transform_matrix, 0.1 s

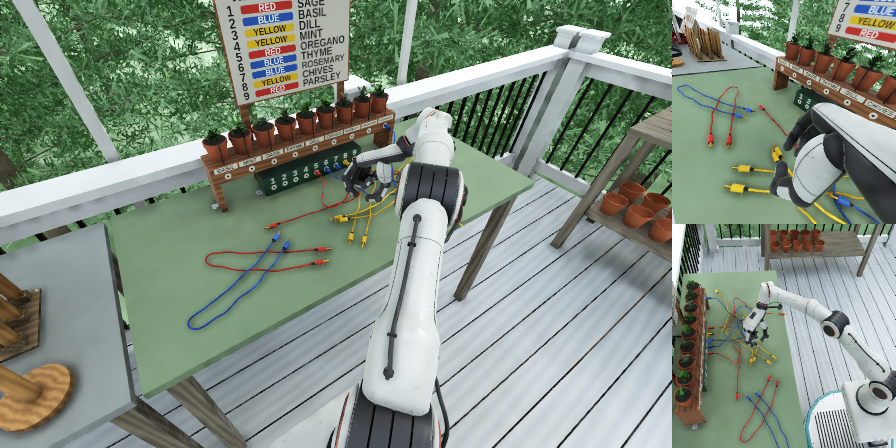R 604 -365 99, -17 38 -91, 87 50 5, 10, tips 24 44 155, 25 90 156, 9 62 105, -14 57 94, -31 55 85. Base. Head -33 44. Camera 11 109 721, 61 -39 -69, -54 -84 0
matrix: -0.470 0.866 -0.169 0.604 0.780 0.497 0.381 -0.365 0.414 0.047 -0.909 0.099; gripper: 0.010; thumb: 0.024 0.044 0.155; index: 0.025 0.090 0.156; middle: 0.009 0.062 0.105; ring: -0.014 0.057 0.094; little: -0.031 0.055 0.085
base: 0.000 0.000 0.000
head: -0.571 0.766

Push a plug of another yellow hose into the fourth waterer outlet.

matrix: -0.602 0.746 -0.285 0.572 0.669 0.666 0.330 -0.365 0.436 0.008 -0.900 0.064; index: 0.025 0.089 0.156; little: -0.030 0.056 0.085
